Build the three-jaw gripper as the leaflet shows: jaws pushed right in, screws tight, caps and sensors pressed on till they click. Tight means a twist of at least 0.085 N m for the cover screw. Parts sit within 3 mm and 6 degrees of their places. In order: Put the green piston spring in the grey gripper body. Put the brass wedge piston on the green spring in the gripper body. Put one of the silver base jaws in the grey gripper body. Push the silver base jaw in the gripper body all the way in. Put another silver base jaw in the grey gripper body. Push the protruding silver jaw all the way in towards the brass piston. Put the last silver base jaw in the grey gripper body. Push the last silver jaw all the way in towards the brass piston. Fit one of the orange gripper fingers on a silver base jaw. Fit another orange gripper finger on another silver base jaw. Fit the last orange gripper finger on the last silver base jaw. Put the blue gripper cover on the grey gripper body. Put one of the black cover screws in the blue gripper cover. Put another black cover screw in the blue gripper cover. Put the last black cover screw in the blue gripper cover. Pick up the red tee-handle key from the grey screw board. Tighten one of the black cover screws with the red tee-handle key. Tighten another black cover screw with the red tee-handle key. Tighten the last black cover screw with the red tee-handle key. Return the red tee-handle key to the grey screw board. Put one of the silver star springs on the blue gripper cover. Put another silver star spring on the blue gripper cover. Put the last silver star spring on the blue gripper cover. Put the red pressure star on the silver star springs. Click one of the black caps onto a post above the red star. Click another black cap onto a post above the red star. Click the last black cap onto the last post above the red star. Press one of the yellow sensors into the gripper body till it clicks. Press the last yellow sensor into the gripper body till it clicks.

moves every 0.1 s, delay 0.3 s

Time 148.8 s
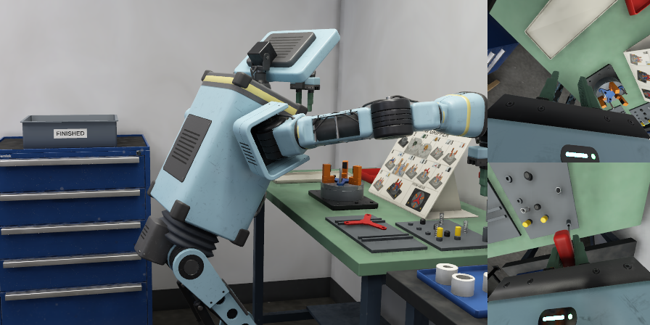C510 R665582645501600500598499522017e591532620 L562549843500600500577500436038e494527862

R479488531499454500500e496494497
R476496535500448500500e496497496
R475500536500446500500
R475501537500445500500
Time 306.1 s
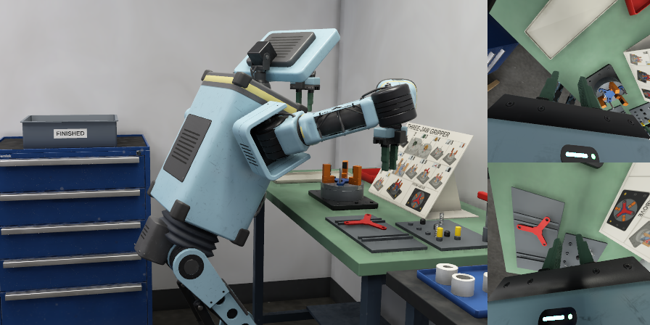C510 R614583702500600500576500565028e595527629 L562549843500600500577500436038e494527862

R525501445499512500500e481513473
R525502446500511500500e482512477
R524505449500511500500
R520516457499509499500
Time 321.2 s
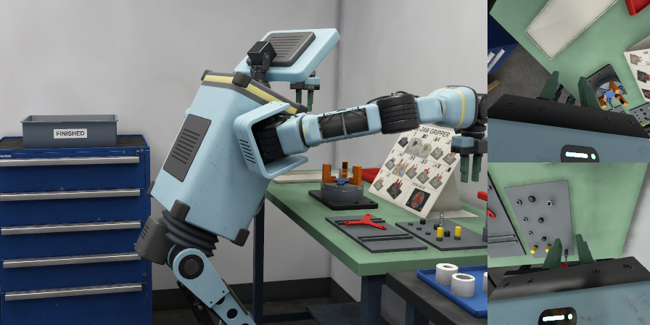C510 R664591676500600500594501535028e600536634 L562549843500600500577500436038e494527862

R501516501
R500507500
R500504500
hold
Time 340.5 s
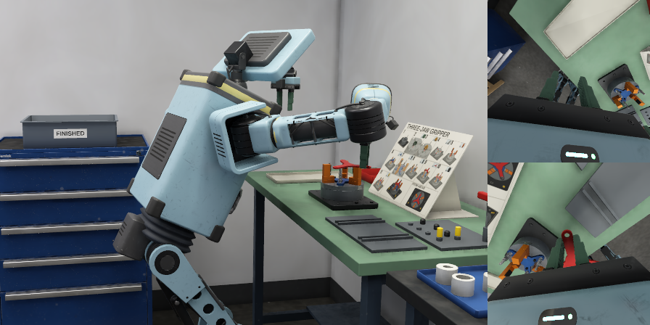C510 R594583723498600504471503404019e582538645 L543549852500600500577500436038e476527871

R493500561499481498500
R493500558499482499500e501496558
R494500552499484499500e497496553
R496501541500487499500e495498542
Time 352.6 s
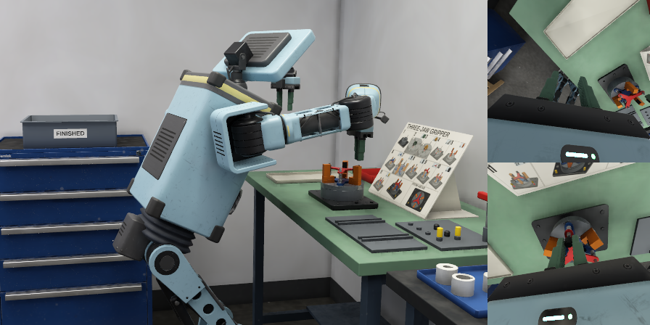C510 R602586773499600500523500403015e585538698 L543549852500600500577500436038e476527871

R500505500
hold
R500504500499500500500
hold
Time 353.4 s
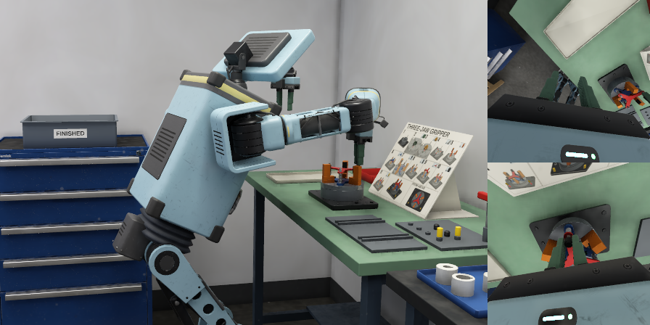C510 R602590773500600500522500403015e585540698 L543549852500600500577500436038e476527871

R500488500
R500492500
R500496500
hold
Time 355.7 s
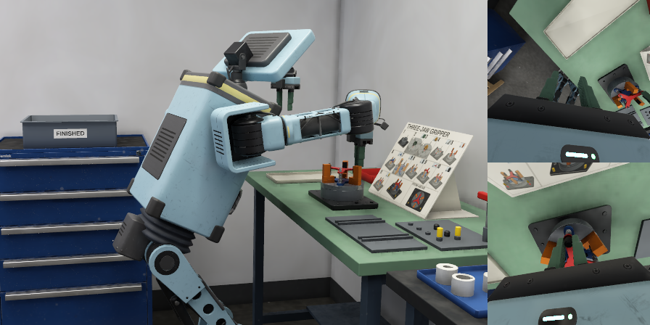C510 R603592773500600500522500403015e585541698 L543549852500600500577500436038e476527871

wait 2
R499502500
R499498500
R499497500
hold
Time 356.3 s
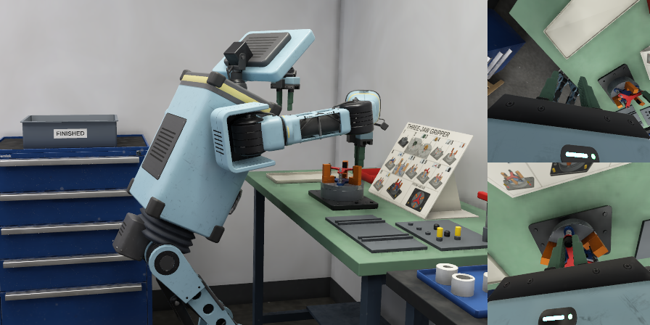C510 R603592773500600500522500403015e585541698 L543549852500600500577500436038e476527871

hold
hold
R499497500500500500510
R499497500501500500509
hold
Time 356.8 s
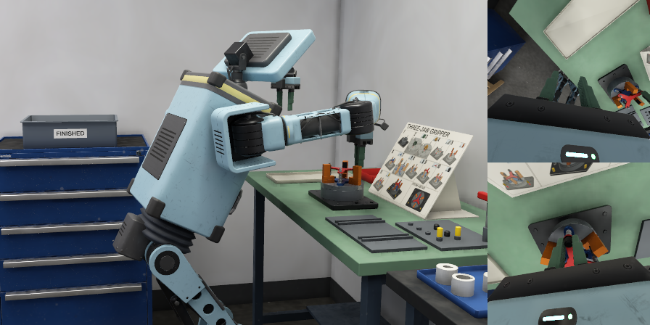C510 R603592773500600499522500403015e585541698 L543549852500600500577500436038e476527871

hold
hold
hold
R500499500
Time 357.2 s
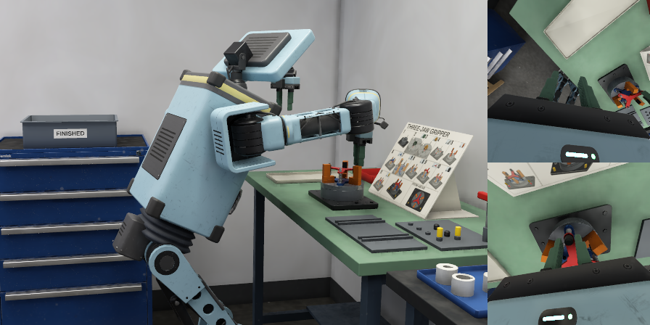C510 R602591773500600500522500403024e585541698 L543549852500600500577500436038e476527871

R500490500
R501480497500501500500
R506478484500504500500
R512484469500507500506
R518491454500510500500e507493460
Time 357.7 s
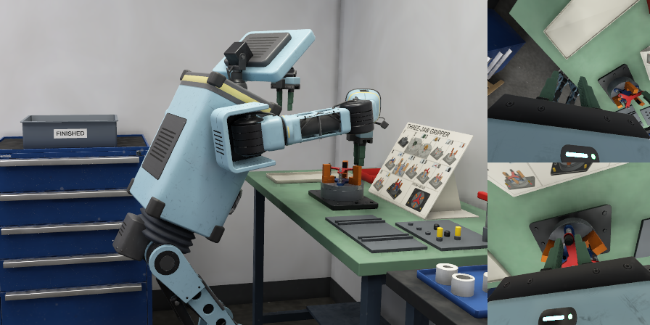C510 R602590773500600500522500403024e585540698 L543549852500600500577500436038e476527871

R522497444500512500500e506496450
R523500440500513500500
R523501440499514501500
R523500441499514501500
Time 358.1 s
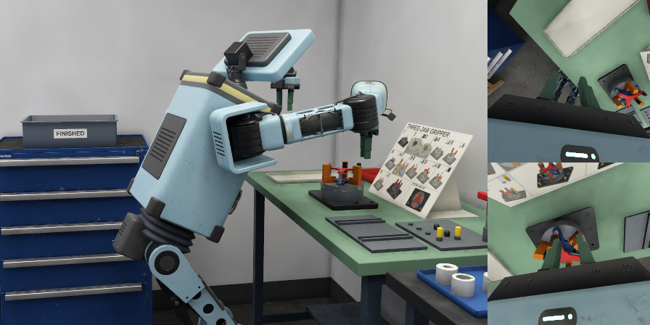C510 R608582758500600500510500401030e587536681 L543549852500600500577500436038e476527871

R523500440500513500500
R523500439500513500500
R523500440500513500500e491501460
R524500441499514500500e489500464
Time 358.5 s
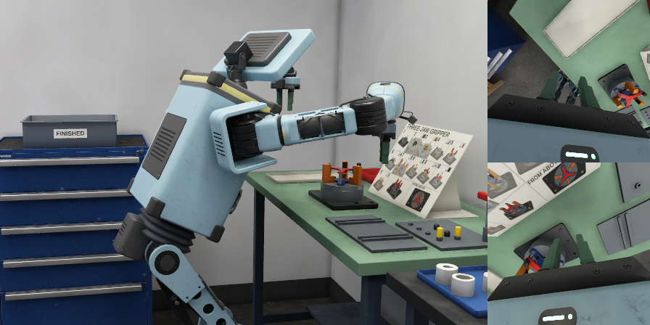C510 R617583735500600500492500400030e587537664 L543549852500600500577500436038e476527871

R524499441500514500500e488502468
R523500440500513500500e488504470
R522502441499513500500e489504475
R522506444499513500500
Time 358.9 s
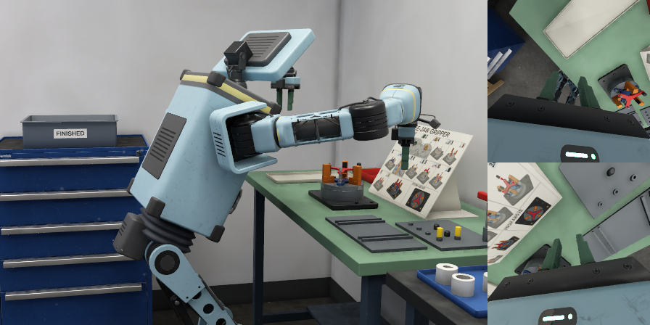C510 R629582706500600500469500405030e582539643 L543549852500600500577500436038e476527871

R519513451500511500500
R513531466500507500500
R507546482499504500500
R504551493
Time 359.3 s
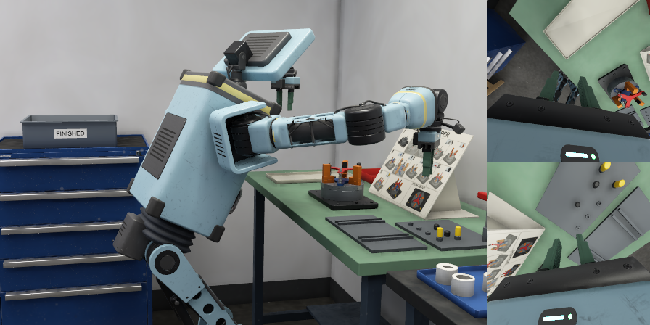C510 R637583683500600500454500411030e578541635 L543549852500600500577500436038e476527871

R501546498
R500532500500500499500
R500519500
R500509500
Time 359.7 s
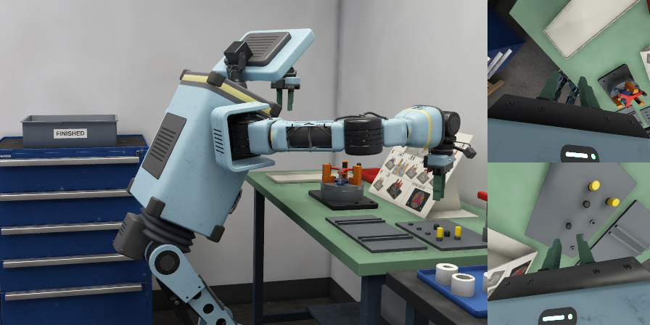C510 R641603673499600500447499415030e577550631 L543549852500600500577500436038e476527871

R500505500
hold
hold
hold
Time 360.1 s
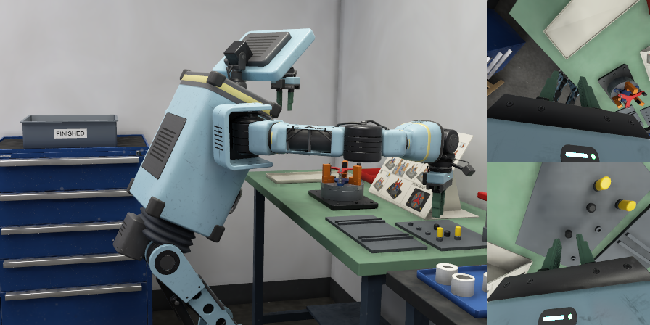C510 R641611673500600500447500415030e577552631 L543549852500600500577500436038e476527871

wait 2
R500510501e501500501
R499520501
R499521500
R500516500
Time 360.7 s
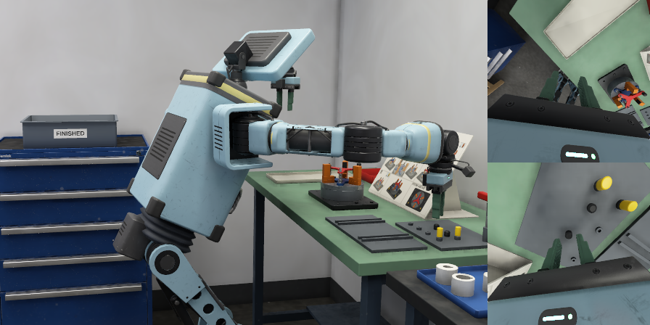C510 R641611673500600500447500415030e577552631 L543549852500600500577500436038e476527871

R500510500
hold
hold
R500500500500500500477
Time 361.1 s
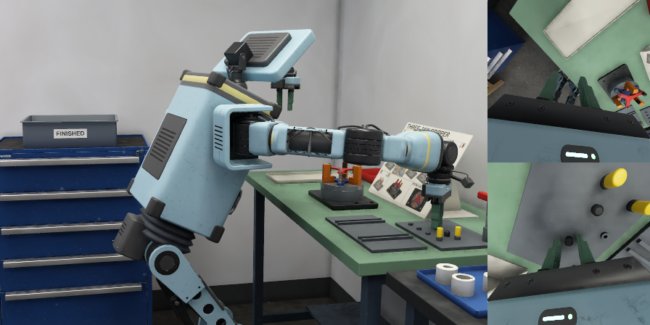C510 R641620674500600500447500415030e577554632 L543549852500600500577500436038e476527871

hold
hold
hold
hold
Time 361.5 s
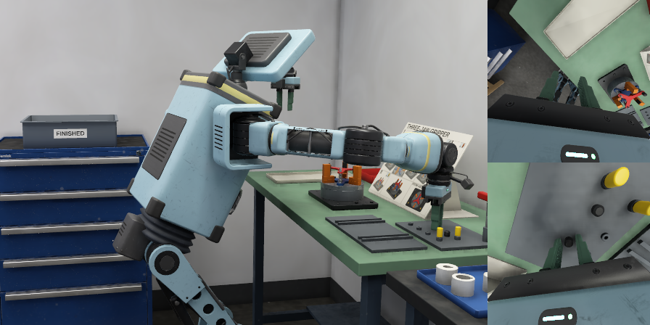C510 R641620674500600500447500415016e577554631 L543549852500600500577500436038e476527871

hold
R500488500
R500473500
R500457500
R499446501
R499440502
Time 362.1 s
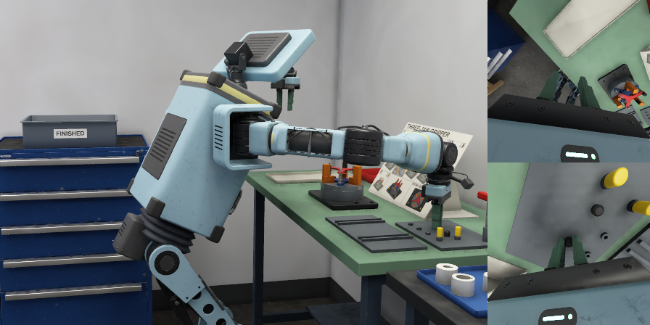C510 R641618674500600500447500415015e577554631 L543549852500600500577500436038e476527871

R496443506500499500500e500476504
R489456518500495501500
R482470531500491501500
R475487543500488500500
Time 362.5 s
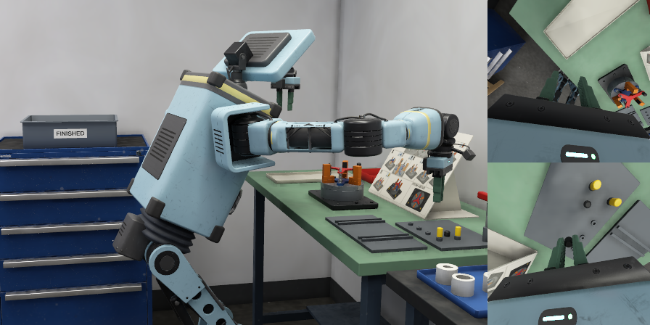C510 R641593674500600500447500415015e576544632 L543549852500600500577500436038e476527871

R470495551500486500500
R468500554500485500500
R468501554500485501500e511496521
R468500555500485501500e510495527
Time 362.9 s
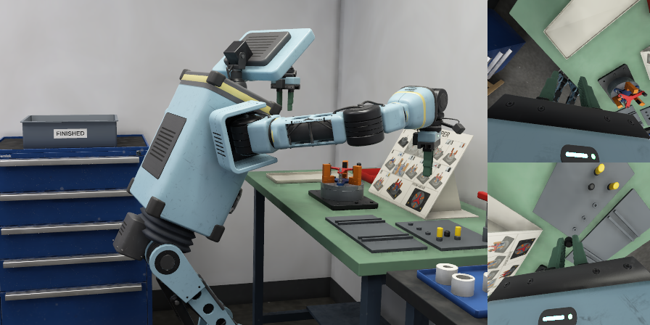C510 R634582686500600500458500409015e578540634 L543549852500600500577500436038e476527871

R469500554500485500500e510493529
R468500554501485500500
R468499554501485500500
R468500554500485501500
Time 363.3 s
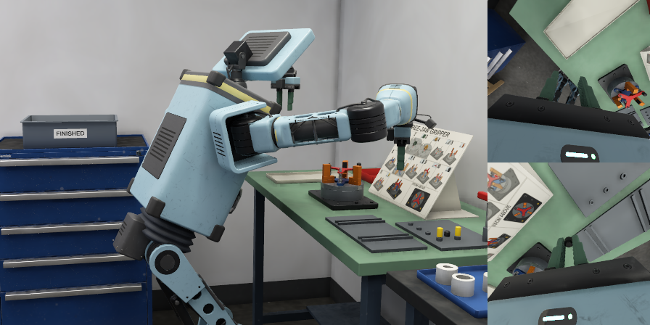C510 R620582710500600499479499402015e582539644 L543549852500600500577500436038e476527871

R469501554500485501500
R469501554500485500500e505496545
R468500554501485500500e502495547
R468499554501485500500e499495549
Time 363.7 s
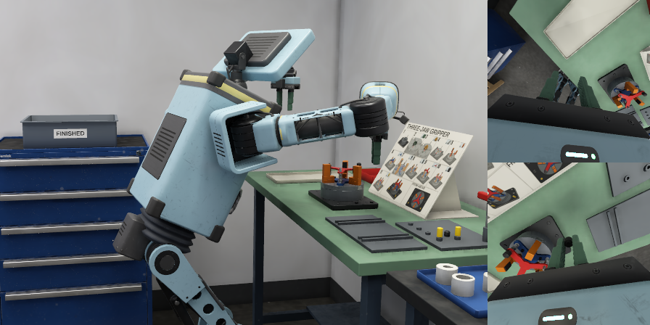C510 R606582733500600500502500400015e586537659 L543549852500600500577500436038e476527871

R468500554500485500500e495497551
R470500551500485500500e493498550
R472501547501487500500e490499546
R478503538501490500500
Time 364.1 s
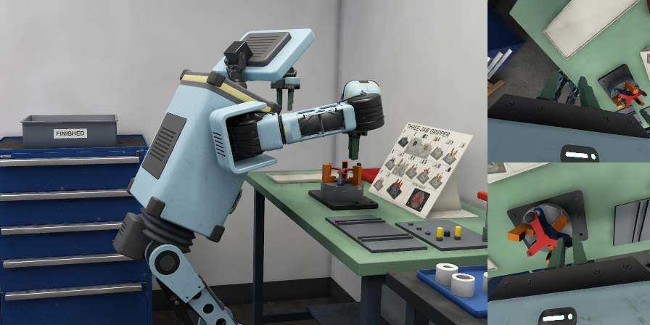C510 R592582757500600500524500403015e587535680 L543549852500600500577500436038e476527871

R484504528500492500500
R491507515
R497509506501498500500
R500507501
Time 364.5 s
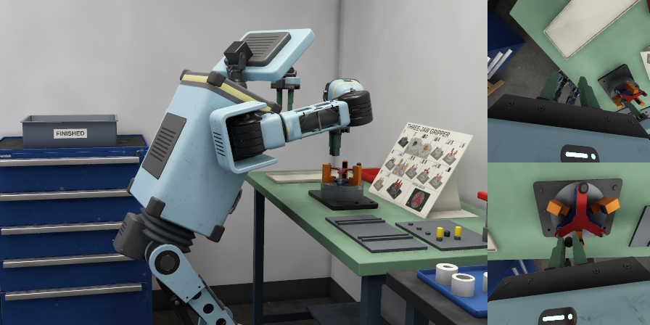C510 R579583778499600500544500410015e582535703 L543549852500600500577500436038e476527871

R500503499
hold
R500501500
hold
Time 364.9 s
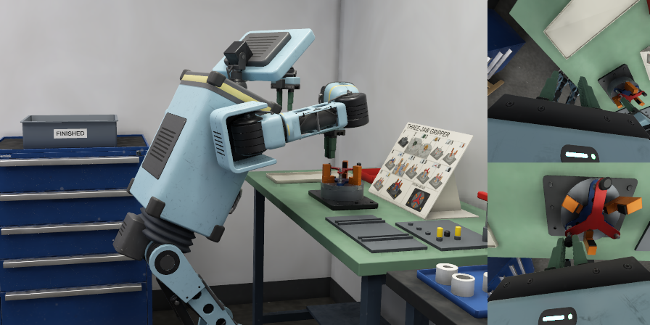C510 R578586781499600500547501412015e582536704 L543549852500600500577500436038e476527871

hold
hold
R500506500
R500513499
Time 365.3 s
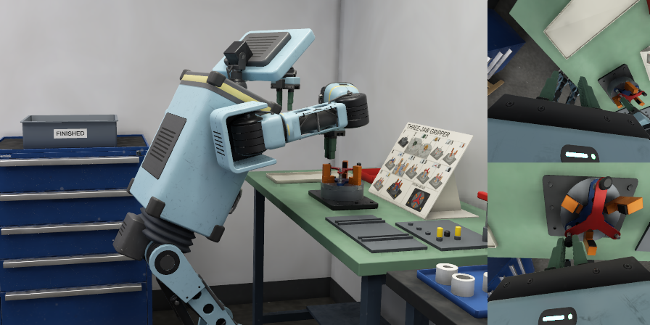C510 R578586781499600500547501412015e582537704 L543549852500600500577500436038e476527871

R500514499
R500510500500500499500
hold
hold
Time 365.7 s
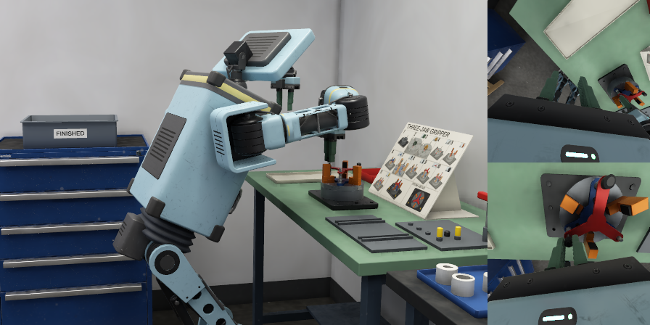C510 R578590781499600500547500412015e583538703 L543549852500600500577500436038e476527871

R500500500
hold
R500501500
R500503500
R500506500
R500507500
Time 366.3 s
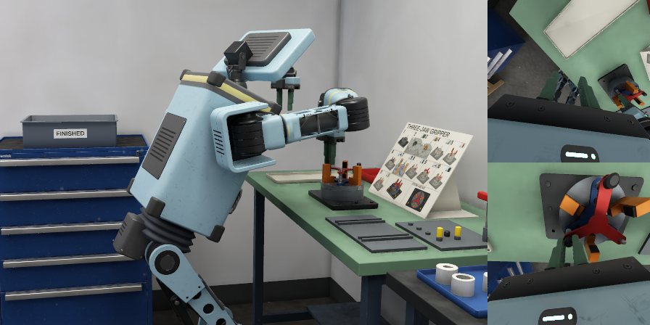C510 R578591781500600500547500412015e583539703 L543549852500600500577500436038e476527871

R500509500
R500509500
hold
R500509500499500501500
hold
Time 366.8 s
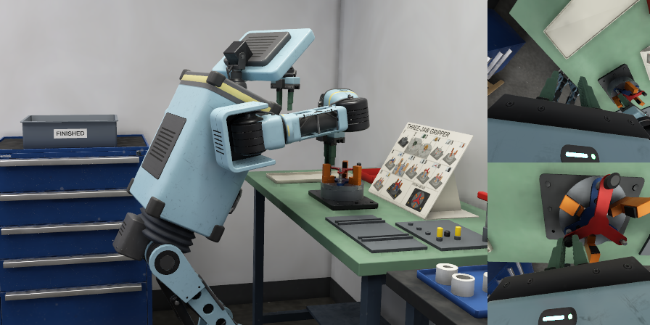C510 R578592781500600500547500412015e583540703 L543549852500600500577500436038e476527871

hold
R500503500
R500498500
R499497500
hold
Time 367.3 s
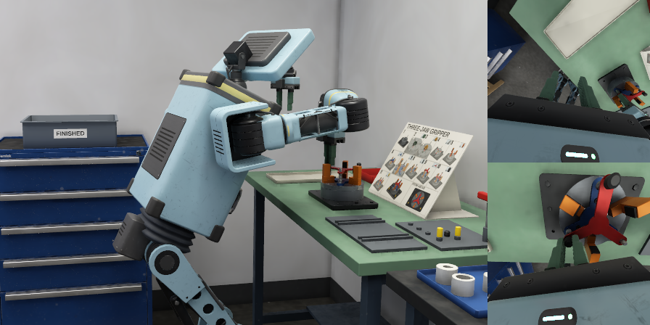C510 R578592781500600500547500412015e583540704 L543549852500600500577500436038e476527871

hold
hold
R500497500500500500510
R500497500500500500509
hold
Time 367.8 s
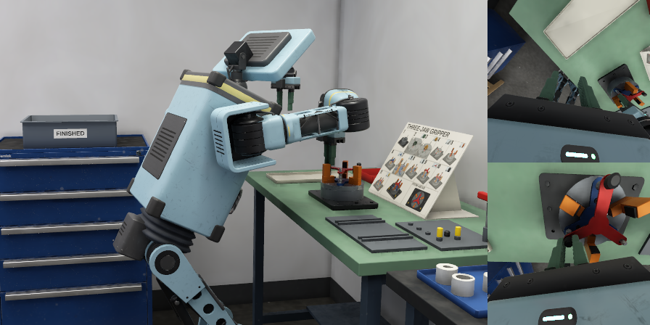C510 R578592781500600500547500412015e583540704 L543549852500600500577500436038e476527871

hold
hold
hold
R499499499
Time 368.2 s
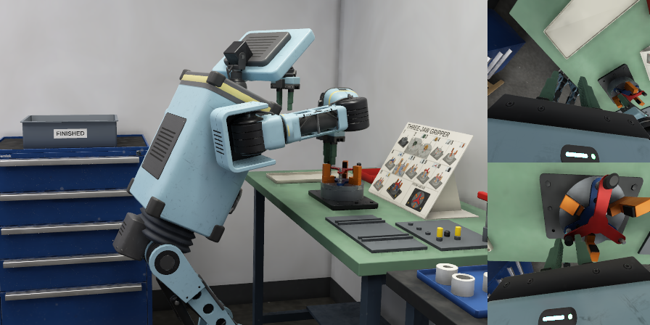C510 R578591781500600500547500412024e583539704 L543549852500600500577500436038e476527871

R500490499
R501481498500501500500
R507480488500504500500
R514484474500507500506
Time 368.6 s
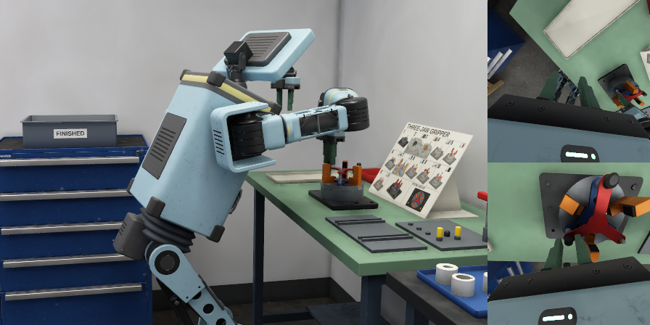C510 R578590780500600500547500412024e583539703 L543549852500600500577500436038e476527871

R522491459500511500500
R526497450500513500500e511497450
R528500446500514500500e508499446
R528500445500515500500e504501447
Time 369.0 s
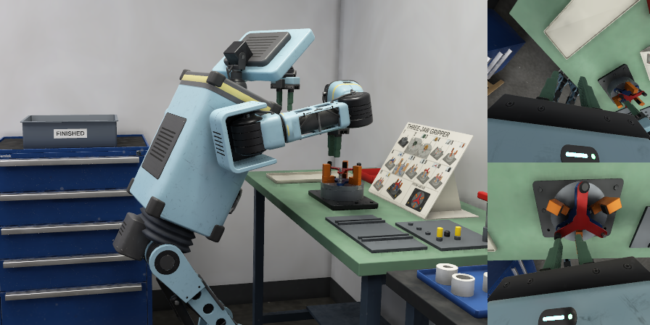C510 R582583773500600500540500408030e584536698 L543549852500600500577500436038e476527871

R529500445500515500500e501503448
R529500445500515500500e497503451
R529500446499515501500e495504454
R528500446499515501500e492505456
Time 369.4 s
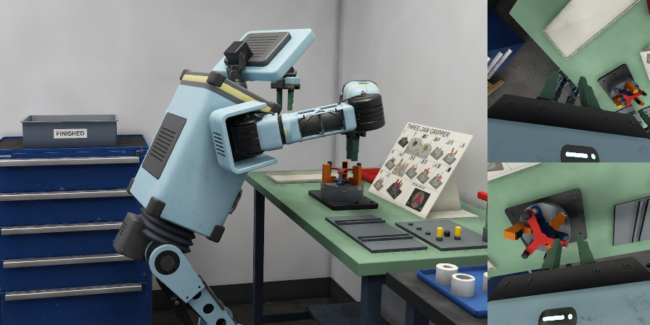C510 R594583749500600500519500402030e587535675 L543549852500600500577500436038e476527871

R529500446500515500500e490505458
R529501445500514500500e488505460
R529500445500515500500e487504464
R528500445499515500500
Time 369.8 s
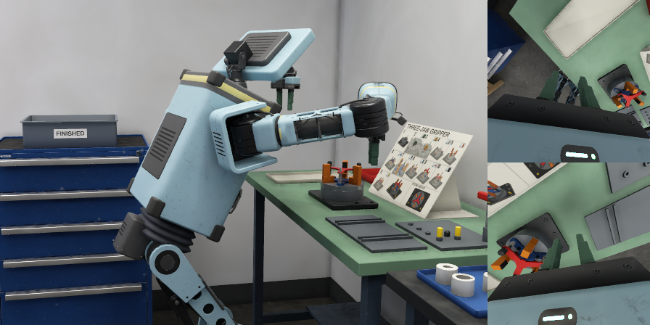C510 R606583726500600500496500400030e585537654 L543549852500600500577500436038e476526871

R528500446499514500500
R529500446500515499500
R528500446500515499500
R529500445500515500500
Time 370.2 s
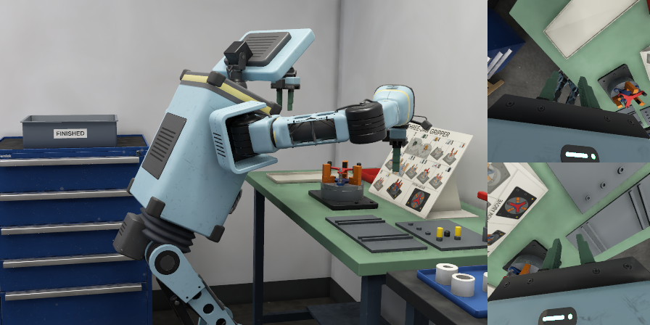C510 R621583699499600500472500404030e578540635 L543549852500600500577500436038e476527871

R529500446500514500500e493501488
R528501446499514500500e495500491
R525507451499513500500e497502494
R521517459499512500500e498505496
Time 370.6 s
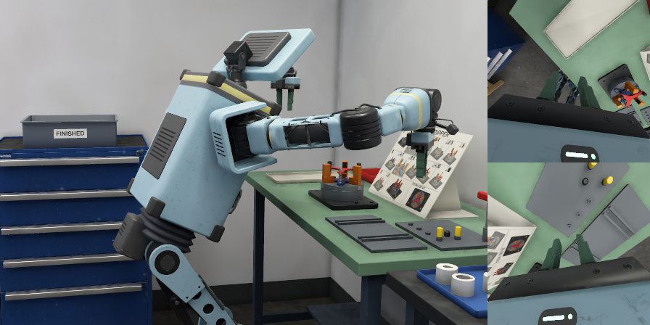C510 R632583678500600501453500412030e574542629 L543549852500600500577500436038e476527871

R515532473500508499500
R508546486500504499500
R503549495
R501543500
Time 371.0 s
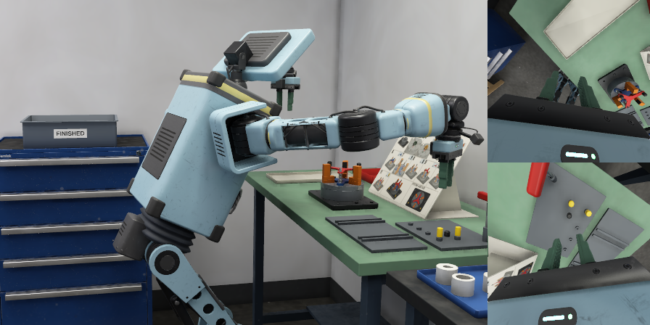C510 R642588659499600500438500422030e573543626 L543549852500600500577500436038e476527871

R500530501
R500518500
R500509500
R500504500
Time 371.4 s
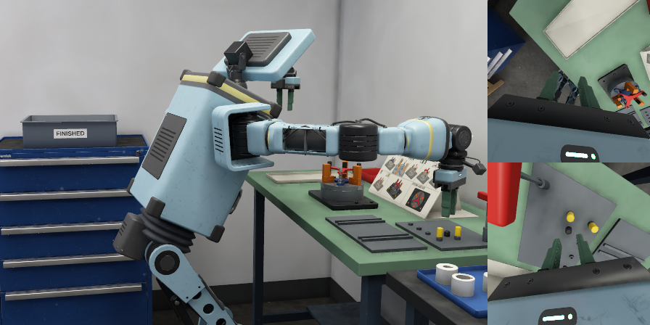C510 R643608656500600500436500423030e572551625 L543549852500600500577500436038e476527871

hold
R500501500
hold
hold
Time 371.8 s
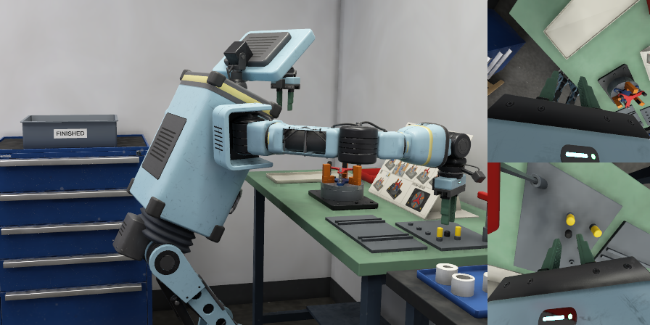C510 R643611656500600500436500423030e572552625 L543549852500600500577500436038e476527871

hold
R500510500
R501519500
R501522500
R500517501
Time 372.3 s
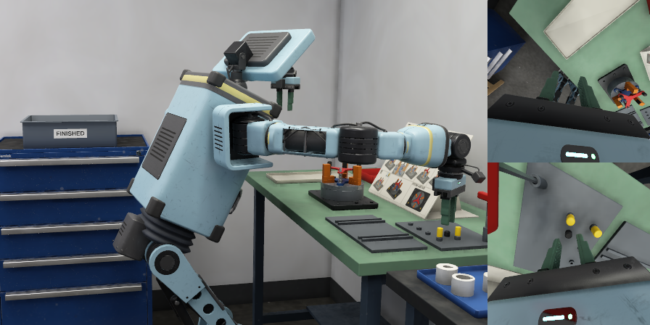C510 R643611656500600500436500423030e572552625 L543549852500600500577500436038e476527871

R500509500
R500503500
hold
R500500500500500500477
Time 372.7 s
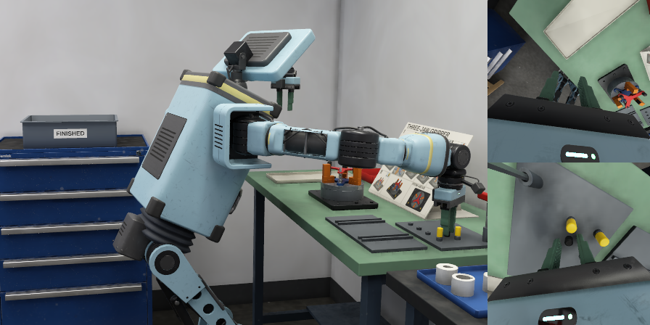C510 R643620656500600500436500423030e573555625 L543549852500600500577500436038e476527871

hold
hold
hold
hold
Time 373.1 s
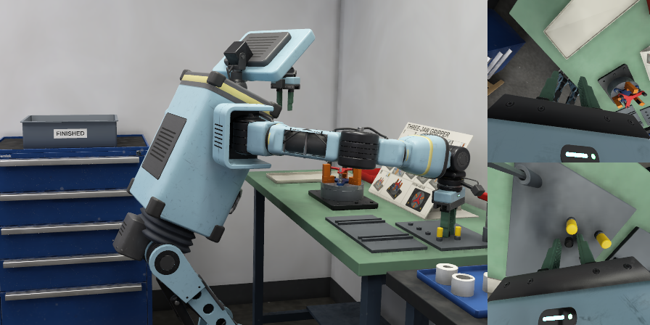C510 R643620656500600500436500423025e573555625 L543549852500600500577500436038e476527871

hold
R499487500
R499473500e499488498
R500456501e499483499
R500445501e500480501
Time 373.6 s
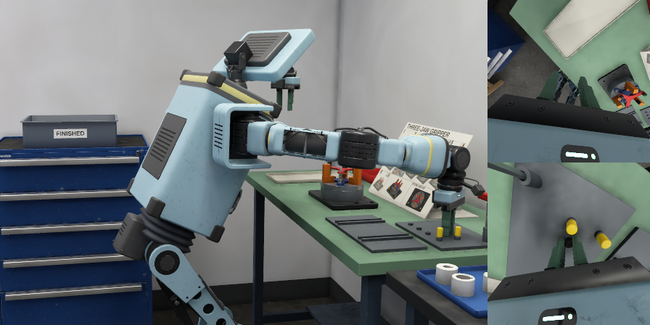C510 R643618656500600500436500423015e573554625 L543549852500600500577500436038e476527871

R498440503500499500500
R495444508500497500500
R487458521499493501500
R479474535499488501500
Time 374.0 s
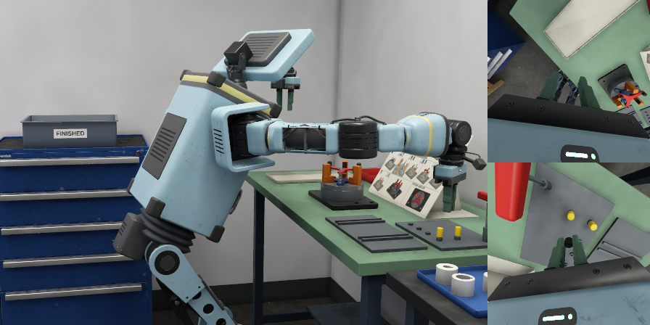C510 R643599657500600500436501423015e572548625 L543549852500600500577500436038e476527871

R473488546500484500500
R469496553500482500500
R467500555500482501500e506497511
R467501556500481501500e508494514
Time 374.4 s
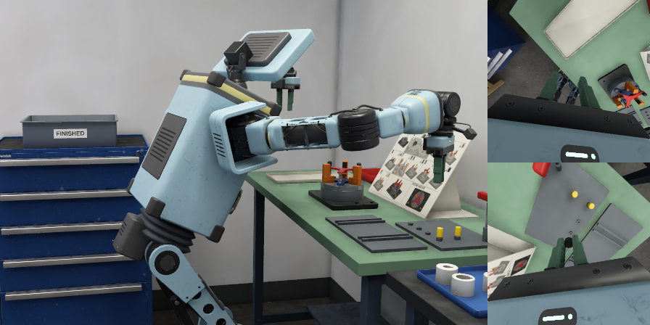C510 R636583668500600499447500415015e573542626 L543549852500600500577500436038e476527871

R467501556501481501500e510494518
R467501556501481501500
R467500555500482500500
R467500555500482500500
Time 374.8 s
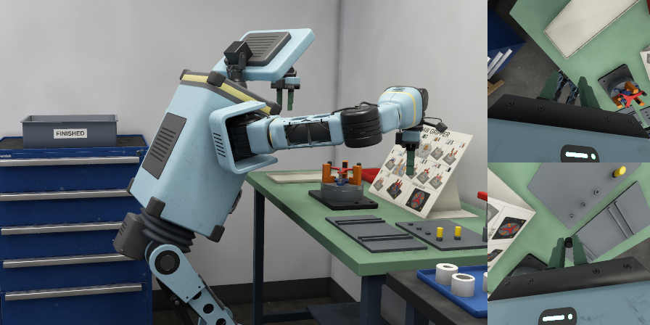C510 R622583692500600499473499404015e575541630 L543549852500600500577500436038e476527871

R467500555500481500500e514495535
R467500555501481501500e513493540
R467500555501481501500e511492541
R467501555500482500500
